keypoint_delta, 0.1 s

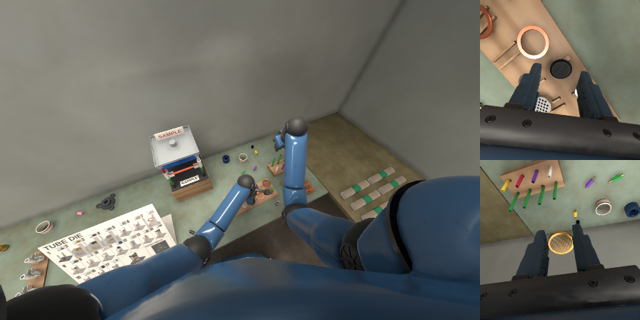R 197 590 511, -1 92 38, -94 12 -30, 35. L 69 839 351, 19 98 9, -35 15 -92, 50. Base. Camera 902, 0 81 59, 100 0 0

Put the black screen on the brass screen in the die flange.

R500500500490501497510499503 L494504499540493501482501511 B500500500
